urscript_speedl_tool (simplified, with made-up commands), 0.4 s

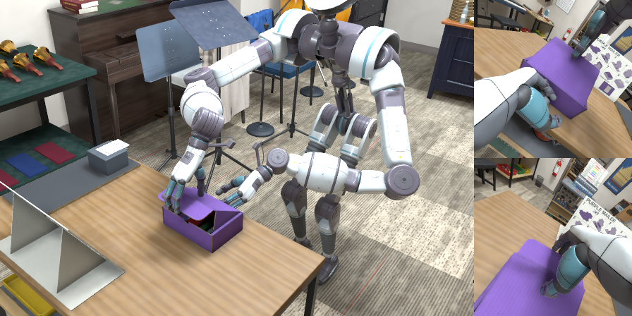R -134 883 1190, 0 100 0, -65 0 -76, 92, tips 21 3 153, 30 115 154, 6 116 154. L -40 997 1356, -87 48 10, 4 -12 99, 40, tips 21 -27 153, 29 -88 155, 6 -88 154. Base. Camera 1841, 1 52 85, 100 -2 0

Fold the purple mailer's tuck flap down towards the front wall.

right: speedl(in_tool([-0.001, -0.017, 0.045, 0.37, 0.00, 0.00]), a=5)
right: rq_move(67)
right: set_thumb([0.000, 0.000, 0.000])
right: set_index([0.000, -0.004, 0.002])
right: set_middle([0.000, -0.004, 0.001])
left: speedl(in_tool([0.000, 0.000, 0.000, 0.00, 0.00, 0.00]), a=5)
left: rq_move(167)
left: set_thumb([0.000, 0.000, 0.000])
left: set_index([0.003, 0.000, 0.000])
left: set_middle([0.000, 0.000, 0.000])
set_base([0.000, 0.000, 0.000])
